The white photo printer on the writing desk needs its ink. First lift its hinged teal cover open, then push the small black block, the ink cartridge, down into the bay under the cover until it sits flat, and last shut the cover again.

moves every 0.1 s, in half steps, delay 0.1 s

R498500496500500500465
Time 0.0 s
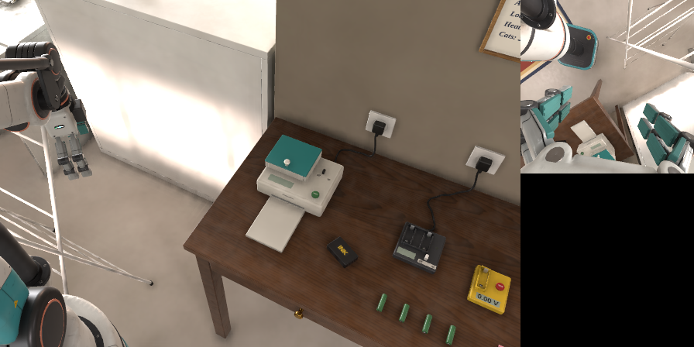C551 R396689417500600500470500596120e400569311

R507502497500498500500
R524506495502496499500
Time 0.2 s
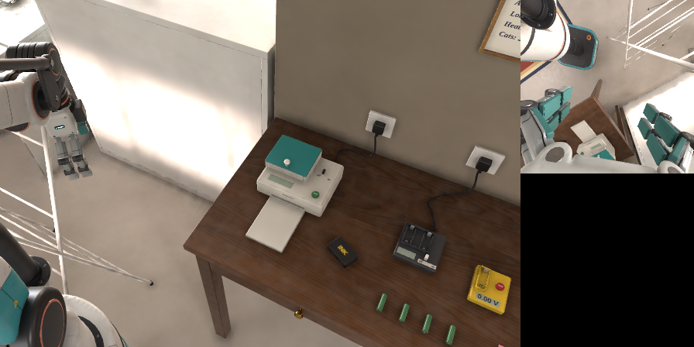C551 R396689417500600500470500595120e400569311

R548512493503494497500
R569520492503490497500
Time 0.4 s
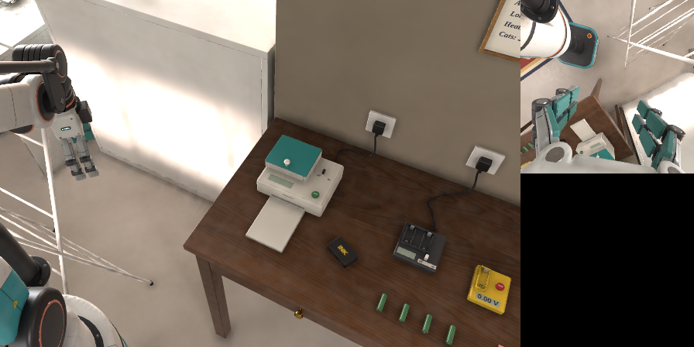C551 R400691417500600501468500595092e400569311

R585524494503486497500
R595526496504486494500
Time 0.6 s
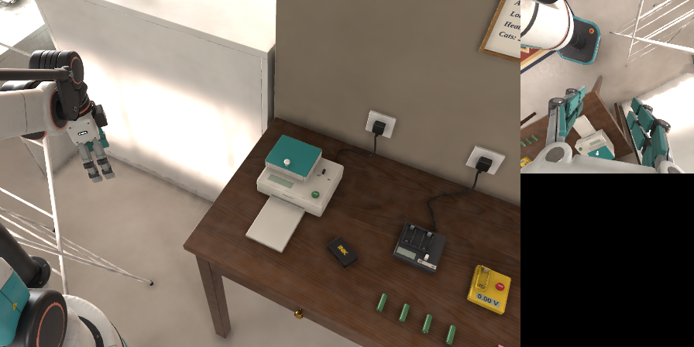C551 R409693416501600502464499593085e400569312

R598526497504486494500
R596528498504484494500
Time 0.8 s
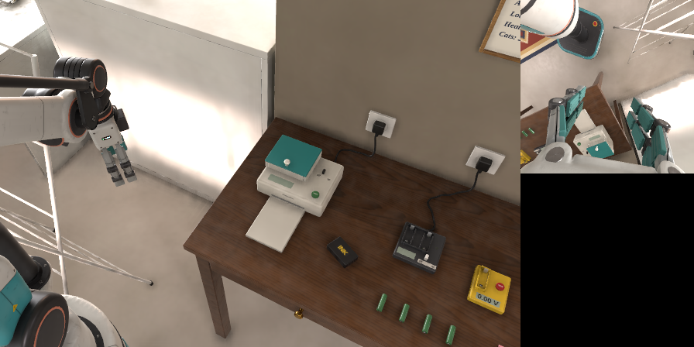C551 R420696416502600503459498591085e401569314

R596528502504482494500
R597528506503482492500
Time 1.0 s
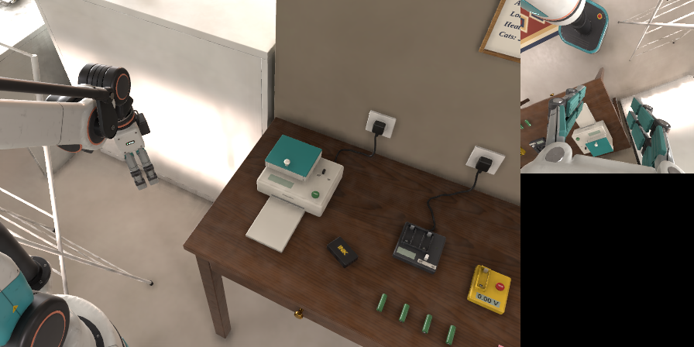C551 R430700416503600505453497588085e402569318

R597528510503484492500
R596530513506482493500
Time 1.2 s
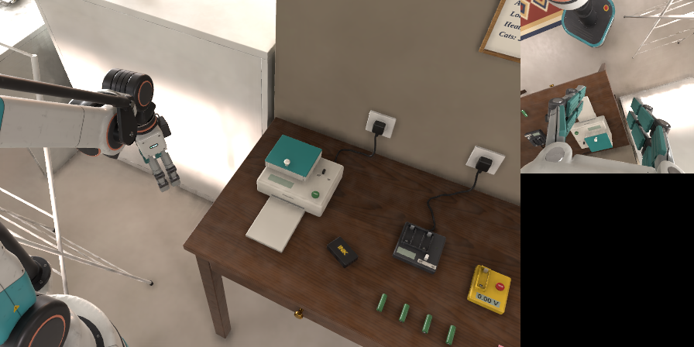C551 R441703417505600506447497585085e405569323

R596530517506482493500
R594530523503484492500
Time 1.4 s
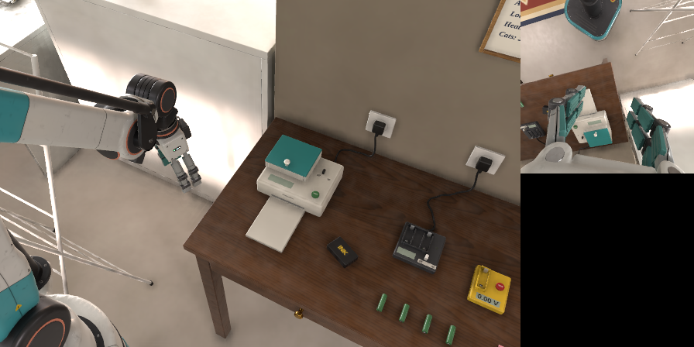C551 R452707419506599509441496581085e408571328

R593530530503484492500
R589530536504486494500
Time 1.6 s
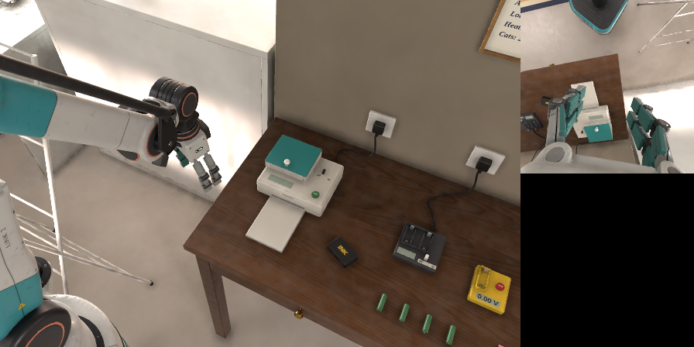C551 R463710422508599510436497577085e413572335

R585528542504486494500
R583530547502486495500
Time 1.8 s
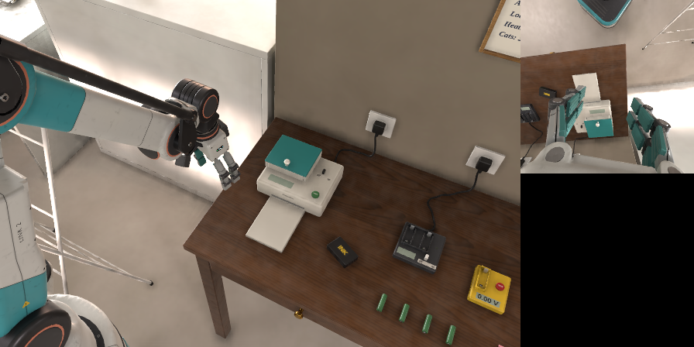C551 R473714427509599512432497573085e419575341

R579530556502486495500
R573528563504486494500
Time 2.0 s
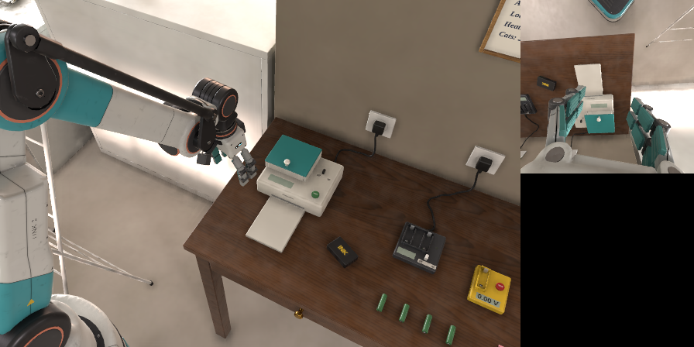C551 R482717433509599513428498569085e425579347

R567526568506486493500
R562526573505486496500
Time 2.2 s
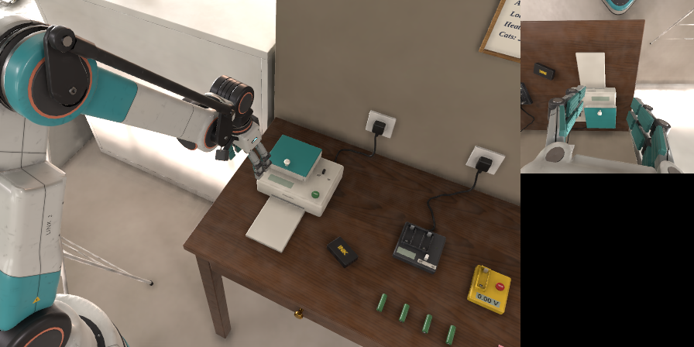C551 R490721440510598515424498565085e430583354

R560528574505484496500
R561528575504484494500
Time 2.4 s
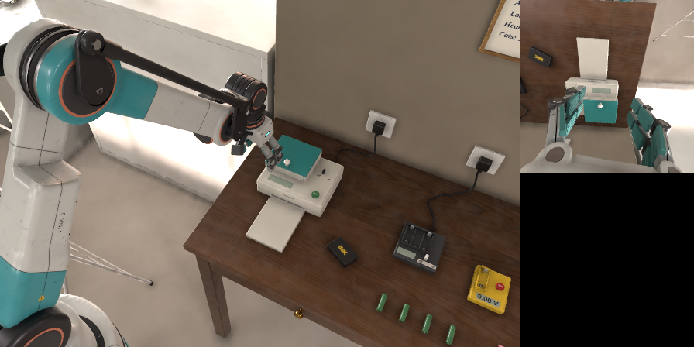C551 R497724449510598517420498561085e435588360

R560532574506484493500
R557538571506482495500
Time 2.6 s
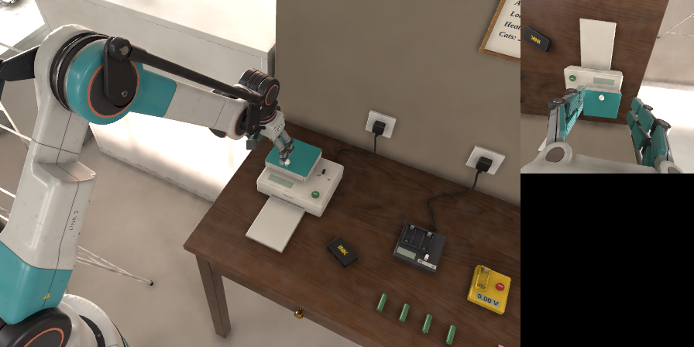C551 R504728457511598519417499555085e440594365

R551548562505486496500
R539556552503492497500
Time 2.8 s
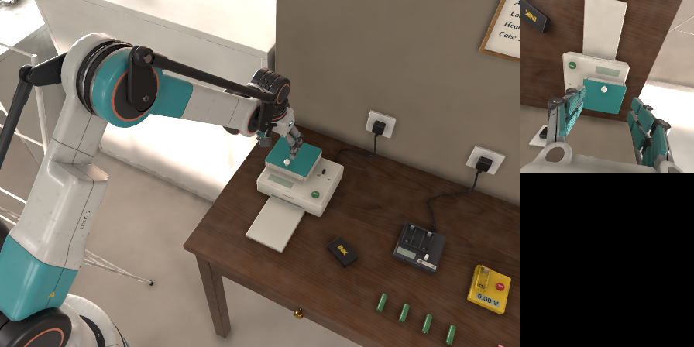C551 R511733465511597521413499550085e445601371

R523552536503496497500
R510538517
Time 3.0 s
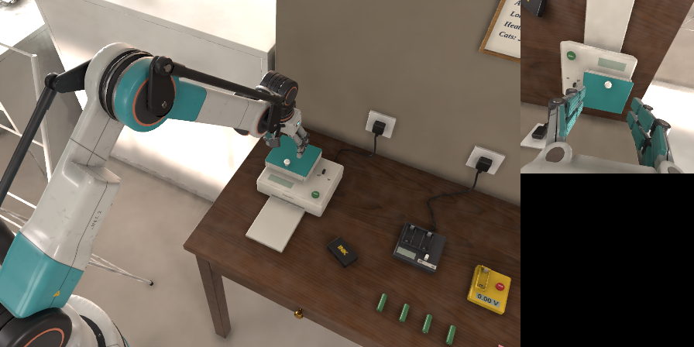C551 R515739470512597522412500547085e449608376

R502520504502498499500
R500508500
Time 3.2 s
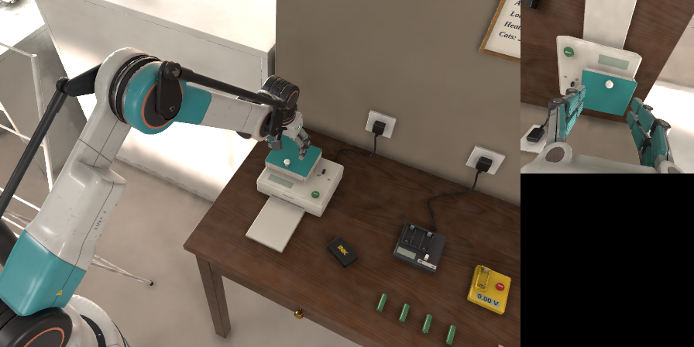C551 R516743472512597522412500547085e450612378

hold
hold
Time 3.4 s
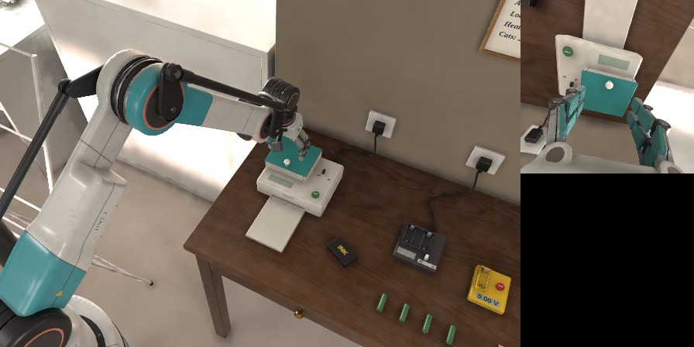C551 R516744472512597523411500546085e451613379

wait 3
R497496497
hold
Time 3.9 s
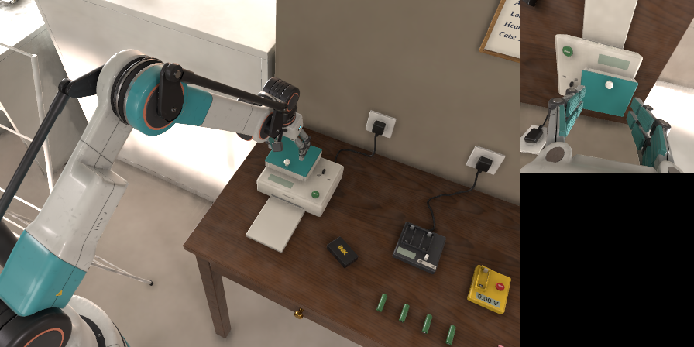C551 R516744472512597523411500547085e451613379

R498496496
hold
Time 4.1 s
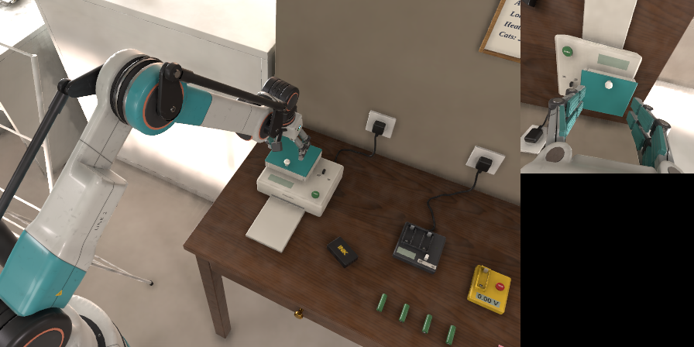C551 R516744472512597523411500547085e451613379

hold
R498500496500500500460
R498512496500500500460
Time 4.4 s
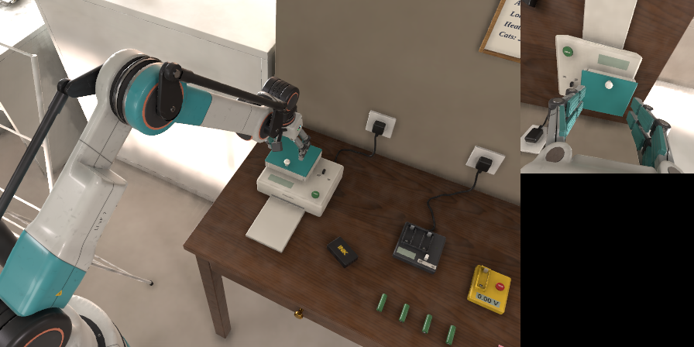C551 R516743472512597523411500547085e451613379

R500526496502500499460
R502540499502500499463
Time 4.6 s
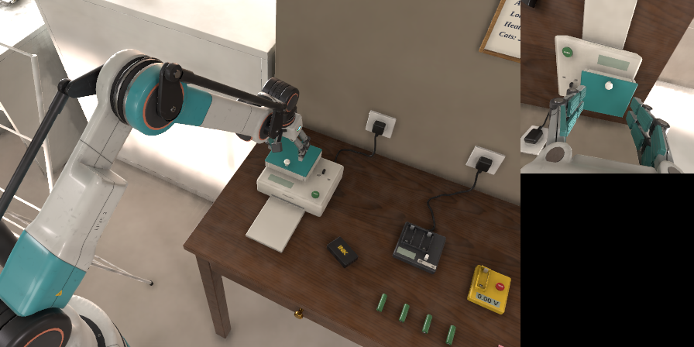C551 R516745472512597523411500547076e451614379

R502548504
R503542505
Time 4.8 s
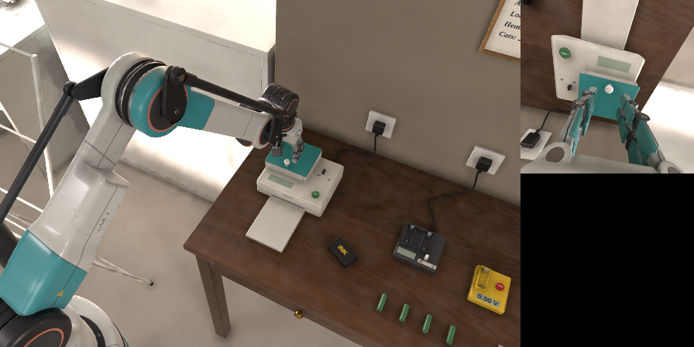C551 R516749472512596523411500547045e452616380

R502528504
R500512500
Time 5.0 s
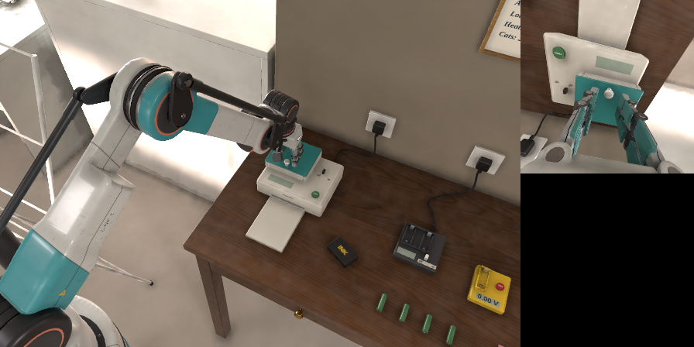C551 R517755473512596523411500547039e454620382

hold
hold
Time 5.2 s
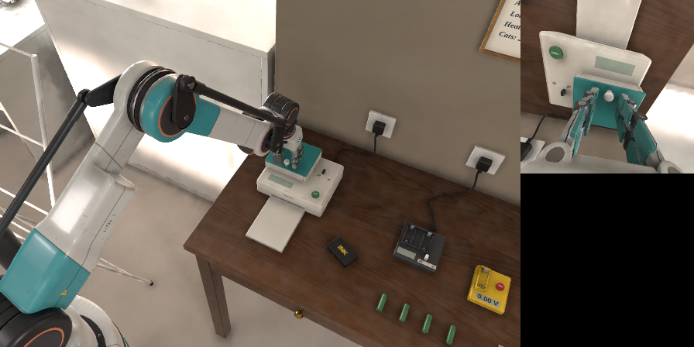C551 R517756473512596523411500547040e454622383

R499498498500500500473
hold
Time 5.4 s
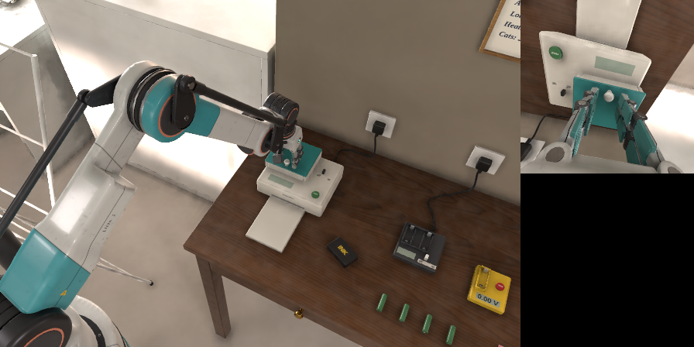C551 R517756473512596523411500547040e454622383

hold
hold
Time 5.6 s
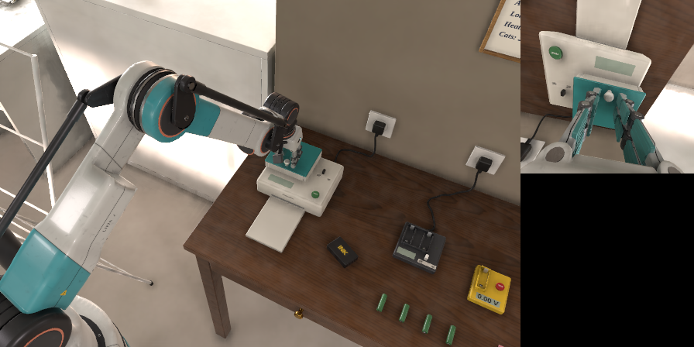C551 R517756473512597523411500547022e454622383

hold
hold
R498498496500500500495
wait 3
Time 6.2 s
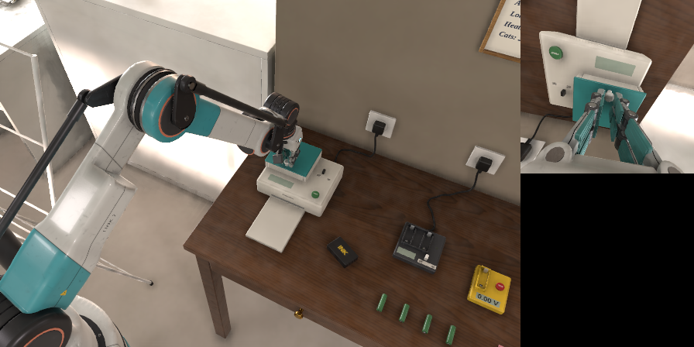C551 R517757473512596523411500547017e454622383

hold
R500484500
R503470505
R506454513498500501500
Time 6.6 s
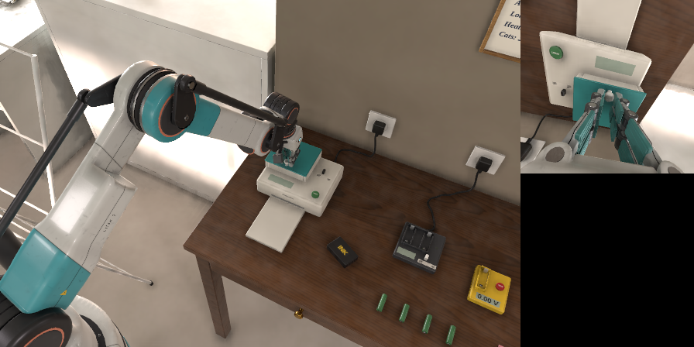C551 R517755473512597523411500547017e454621383

R512444521
R517440532500500500500
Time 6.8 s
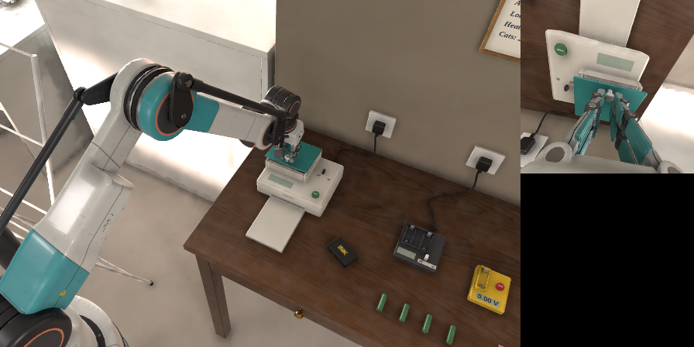C551 R518751474512597522412500547017e453620382

R520444539500500500500
R526452547
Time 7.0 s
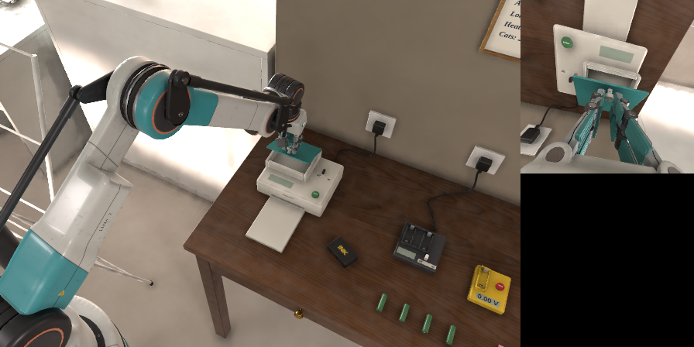C551 R519744478511597521412500547017e452618382

R529458553500500500500
R531470558
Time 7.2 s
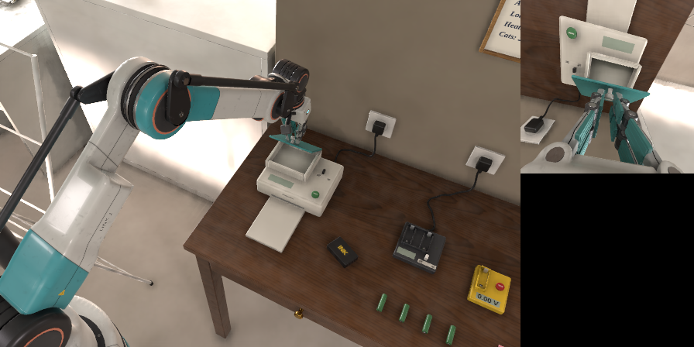C551 R522738483510597520411500547017e453620383

R532480560502500499500
R532490560502500499500
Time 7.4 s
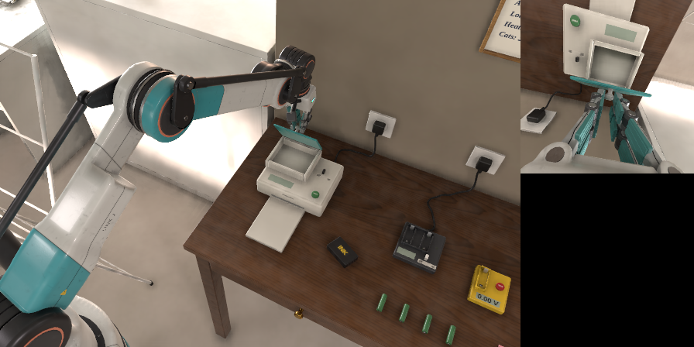C551 R526735490510598519411500547017e454625385

R530498555
R522504538502500499500
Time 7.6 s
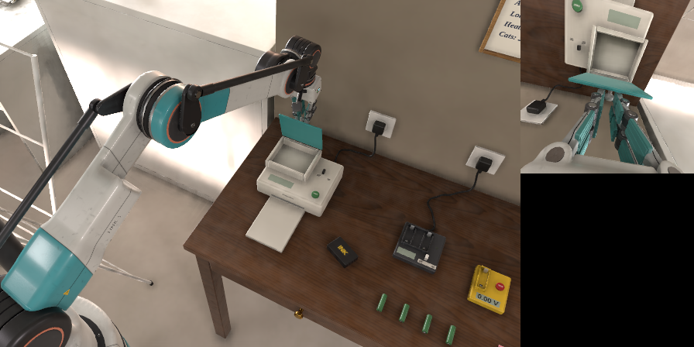C551 R529733497509598518411500547017e456632388

R513504523502500499523
R506502508
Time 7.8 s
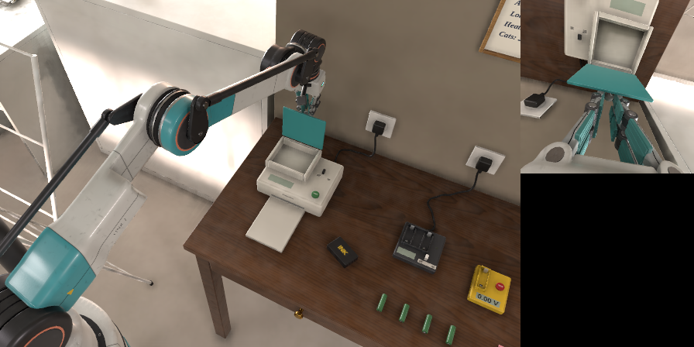C551 R532733502509598518411500547017e457640391

R501500502
hold
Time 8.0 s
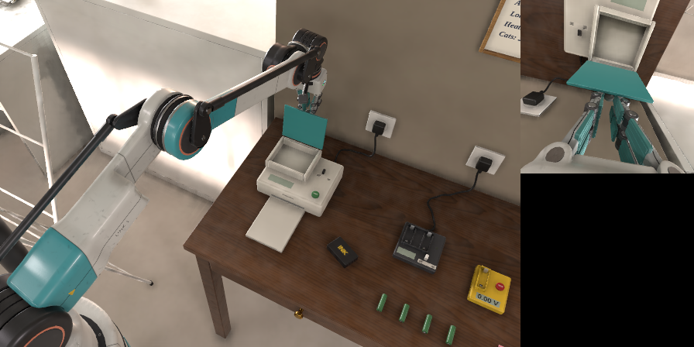C551 R533734503509598518412500547024e457643391

hold
hold
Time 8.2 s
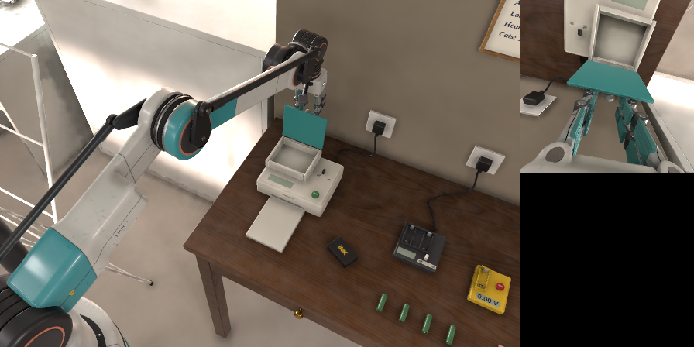C551 R533734503510598519412500547040e457642391

hold
R498480496
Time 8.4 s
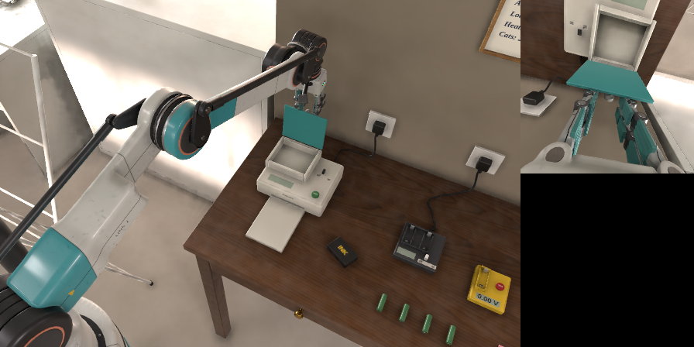C551 R533734503510598519411500547040e457642391

R498460492500498500536
R497440484497492499500
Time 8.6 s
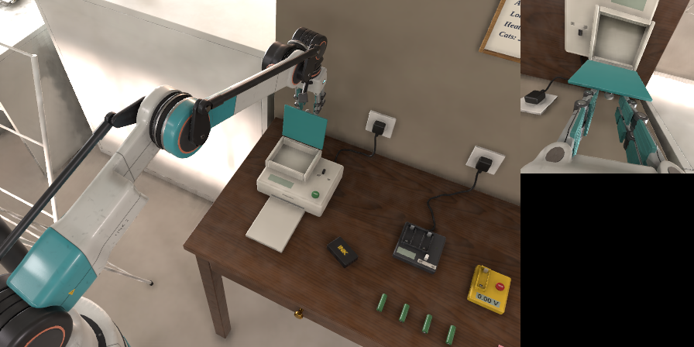C551 R533731503510598519411500546040e457641391

R499434470497488499500
R509468443496480500500
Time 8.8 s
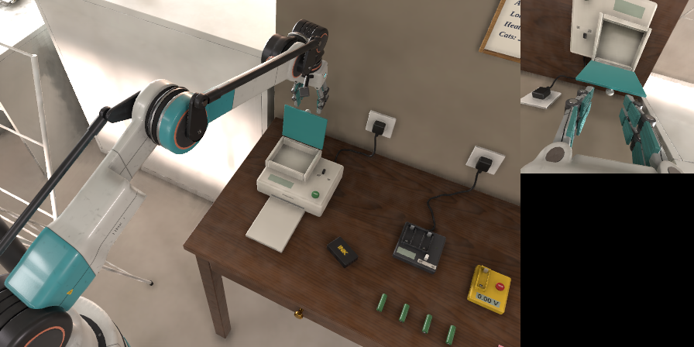C551 R532724501509598518410501543070e456637390

R519510416496474500500
R525532405496472500500
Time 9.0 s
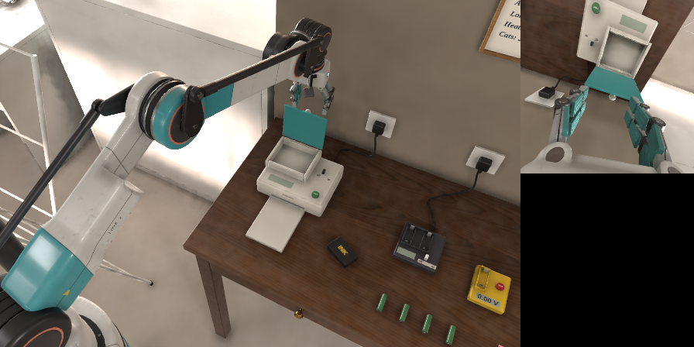C551 R533723493508598517406501535076e456630386

R525538401494470501500
R522538400491470500500
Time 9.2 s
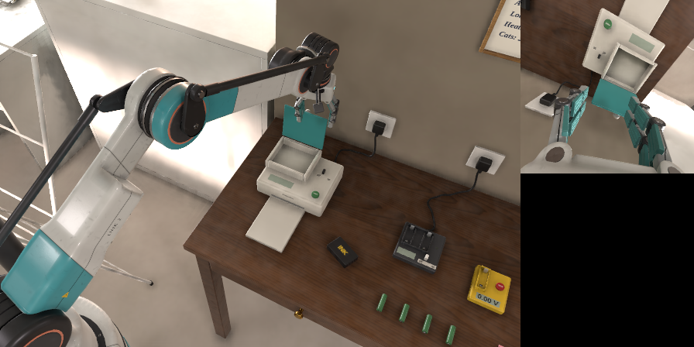C551 R536727482506598516403502524076e458625382

R522538400493470499500
R522540400494470501500
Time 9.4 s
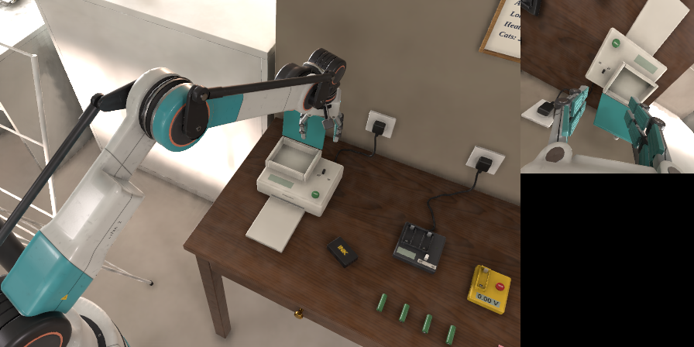C551 R539731471505599514401503513076e460621378

R524540399492470502500
R525540401491468500500
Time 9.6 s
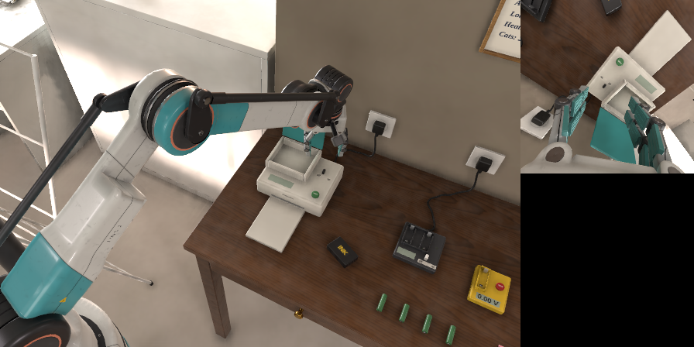C551 R541736461503599513400503501076e462619374

R523540401491466500500
R521538402491468500500
